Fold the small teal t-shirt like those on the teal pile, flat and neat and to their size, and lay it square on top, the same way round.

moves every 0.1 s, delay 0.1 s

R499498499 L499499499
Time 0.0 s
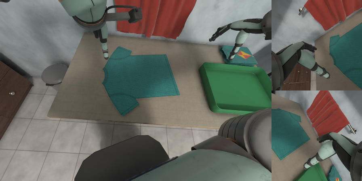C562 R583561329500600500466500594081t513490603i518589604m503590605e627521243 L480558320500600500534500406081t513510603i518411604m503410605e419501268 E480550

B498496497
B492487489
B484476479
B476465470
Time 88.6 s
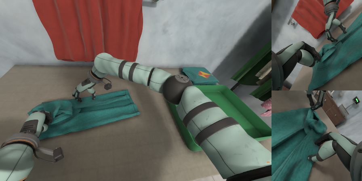C545 R456606333500600500405500469036t513517604i518563605m504569604e541553307 L436597297484587547529549418000t512452594i517463597m504463595e382561228 E479524

Ri500494500m500492500 L503493494494500498500t505553509i499456507m501457512
Rt499500500m500493500 L502491497494500498500t507556509i498455507m501454511e499487503
L501489499494500498500t508558508i497454506m501453511
Rt500498500m500497500 L500486501494500498500t510560508i496452506m501452511
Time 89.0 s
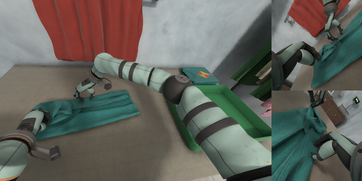C545 R456606333500600500405500469026t513521604i518558605m504561604e541553307 L437594296487591539530541414000t512450595i517462598m504460596e381556229 E479524

L499484503494500498500t512562507i496450505m501451511
Rt500498501m500498501 L499483504494500498500t511563506i495449504m501450510
Rt500498501 L499483505494500498500t515564504m502449510
L498487506495500499500t515565504
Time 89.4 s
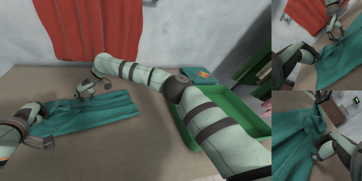C545 R456606333500600500405500469026t513520604i518557605m504560605e541553307 L436589297490594531531533411000t512450597i517461599m504460597e381551229 E479524

L498492506495500499500i494448503
Rm500498500 L498494508495500498500t516565504
L498495509496500498500
Rm500499500 L497496511496500499500
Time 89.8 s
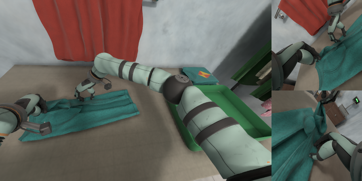C545 R456606333500600500405500469026t513519604i518557605m504558605e541553307 L435586301493597523532524408000t512451597i517462600m504460597e382547230 E479524

L497496513496500499500
L497496516496500499500
L497497517496500499500t517564503m503449510
L496498518497500499500
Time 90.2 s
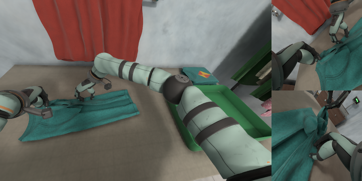C545 R456606333500600500405500469026t513519604i518557605m504558605e541553307 L434585307494598517532518407000t512451597i517462600m504460597e383547232 E479524

L496498518498500499500t518564503
L498498510t516564503i493448502
L500498502
L501498499500500500500
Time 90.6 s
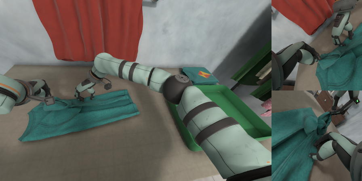C545 R456606333500600500405500469026t513519604i518557605m504558605e541553307 L432585313495599514532515407000t512451597i517462600m504459597e385547235 E479524

L501498499t515564503
hold
Lm504450509
hold
Lt514564504m504450510
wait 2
Lt517564503
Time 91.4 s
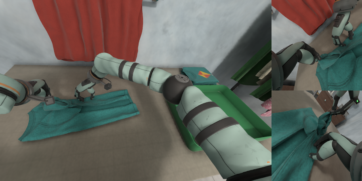C545 R456606333500600500405500469026t513519604i518557605m504558605e541553307 L432585313496599514532515406000t512451597i517462600m504459597e385547235 E479524

Lt516564503m505450510
Lt518564503
Lt519564503
Lt518564503
Li492448502
Lt519564503
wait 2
Lt520564502
Lt521564502
hold
Lt519564503
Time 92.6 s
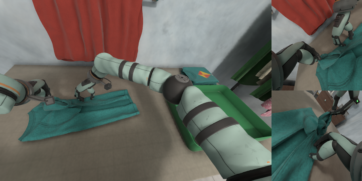C545 R456606333500600500405500469026t513519604i518557605m504558605e541553307 L432585313496599514532515406000t512451598i517462600m504459597e385547235 E479524

hold
Lt520564502
Lt521564502m504450510
Lt522564502
Lt520564502
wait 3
Lt519564502
hold
Li491448502
hold
Lt518564503
hold
hold
Lt519564503
Lt520564503
Lt521564502
hold
Lt522564502
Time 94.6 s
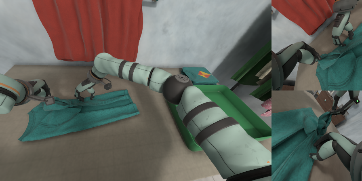C545 R456606333500600500405500469026t513519604i518557605m504558605e541553307 L432585313496599514532515406000t512451598i517462600m504459597e385547235 E479524

hold
hold
Li492448502
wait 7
Ri500500501 L502499496501500501500
Rt500496500i500505501m500504500 L502501492502500501500
Rt500490500i500512501m500511500 L503502490502500501500
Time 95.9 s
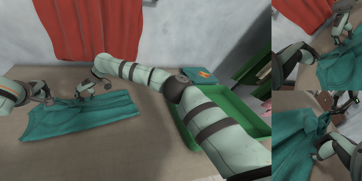C545 R456606333500600500405500469026t513519604i518557605m504558605e541553307 L432585312495599515532516407000t512451598i517463600m504459597e384547235 E479524

Rt500487500i500515500m500514500 L504502489503500501500
Rt500488500i500514500m500513500 L504503488503500501500e498501496
Rt500491500i500510499m500509500 L504505487503500502500
Rt500493500i500507499m500506500 L504505487504500502500m505450510
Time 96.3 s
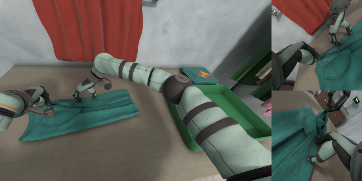C545 R456606333500600500405500469053t513507605i518572606m504572605e541553307 L433587307493598520532521407000t512451598i517463600m504459597e383548233 E479524

Rm500502500 L504506487504500501500
L504507487504500501500
Rt500506500i500496501m500499500 L504508487503500502500
Rt500517499i500489500m500495499 L504508489503500502500
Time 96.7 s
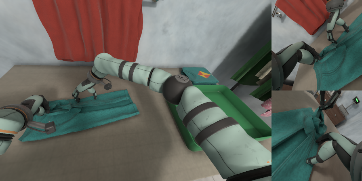C545 R456606333500600500405500469060t513503605i518576605m504575605e541553307 L435591302491596526531528409000t512451598i517463600m504459597e382551230 E479524

Rt501527497i500482499m500492499 L504509490503500501500
Rt502527495i500482498m500490499 L503509490503500501500
Rt501516497m500490500 L503508491503500501500
Rt500505499m500492499 L503506493502500501500
